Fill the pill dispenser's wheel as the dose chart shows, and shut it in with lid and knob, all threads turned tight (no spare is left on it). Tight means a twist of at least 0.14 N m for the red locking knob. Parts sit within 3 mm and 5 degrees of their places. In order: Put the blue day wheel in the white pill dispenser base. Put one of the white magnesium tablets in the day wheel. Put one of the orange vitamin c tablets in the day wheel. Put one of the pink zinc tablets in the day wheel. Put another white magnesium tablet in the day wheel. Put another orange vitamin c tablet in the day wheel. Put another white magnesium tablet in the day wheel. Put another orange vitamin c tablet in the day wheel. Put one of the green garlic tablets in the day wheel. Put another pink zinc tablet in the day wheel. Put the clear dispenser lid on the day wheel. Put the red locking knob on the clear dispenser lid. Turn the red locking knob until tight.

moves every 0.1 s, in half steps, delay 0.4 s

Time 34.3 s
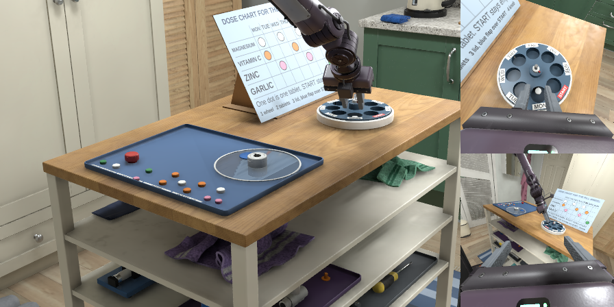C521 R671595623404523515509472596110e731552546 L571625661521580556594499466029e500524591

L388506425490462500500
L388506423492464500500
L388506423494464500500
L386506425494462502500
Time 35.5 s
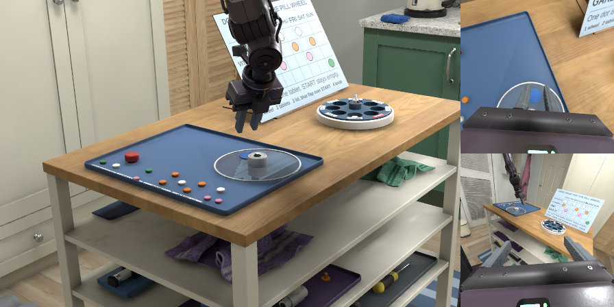C521 R671594623404523515509472596110e731552546 L503624613479588543589500545026e489497558

L423518450506472506500
L450522468504480504500
L471522483502488502500
L488520495502494502500
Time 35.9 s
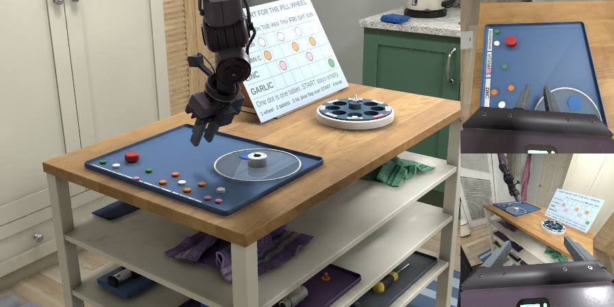C521 R671594623404523515509472596110e731552546 L478624596464586537573501568026e489492554

L494514500500496502500
L496510502
hold
hold
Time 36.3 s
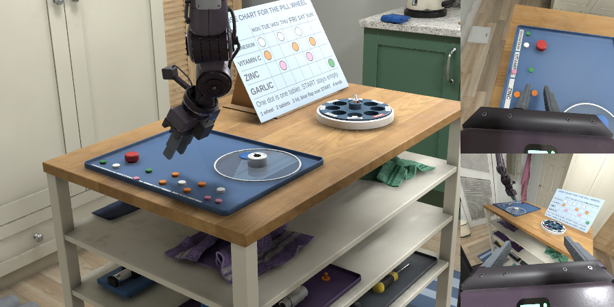C521 R671594623404523515509472596110e731552546 L466628587456583534561500580026e489496557

L498506502
hold
hold
L500522504
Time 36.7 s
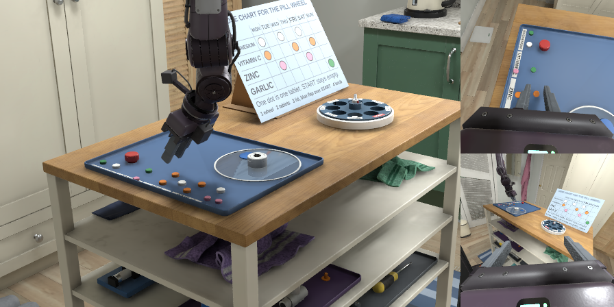C521 R671594623404523515509472596110e731552546 L466629587455583533560500580026e489497557

L500538502
L500542502
L498536502
L498524502
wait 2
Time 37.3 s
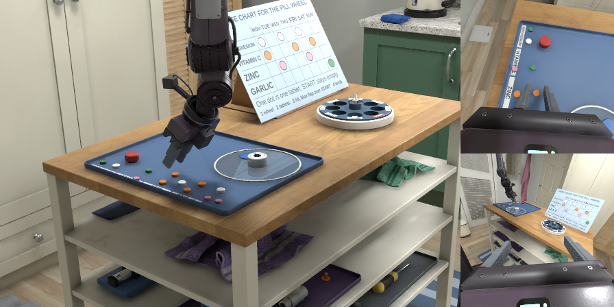C521 R671594623404523515509472596110e731552546 L466633587455583533560500580026e489502561

L498504502502500498486
hold
hold
hold
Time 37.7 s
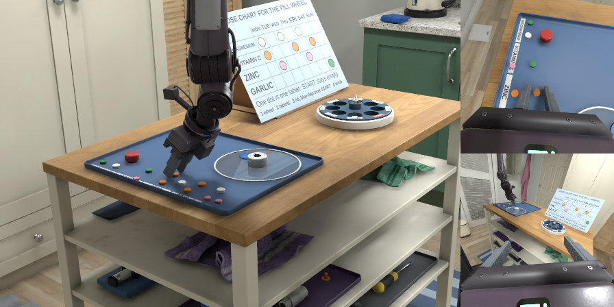C521 R671594623404523515509472596110e731552546 L466637587455583533560500580026e489504563

hold
hold
L502484506498506500495
L508464510496512498500
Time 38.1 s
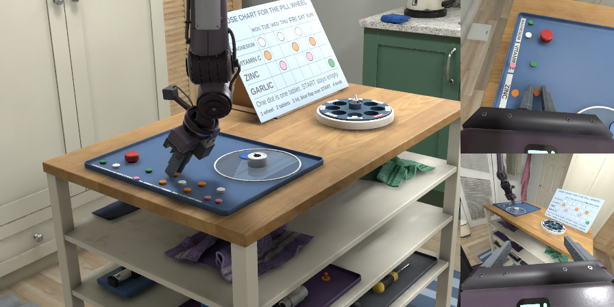C521 R671594623404523515509472596110e731552546 L467637587455583534559499580015e489504563

L533452526494520496500
L564452547492530494500
L589468566492536494500
L604488579492538494500
L610500583492538494500
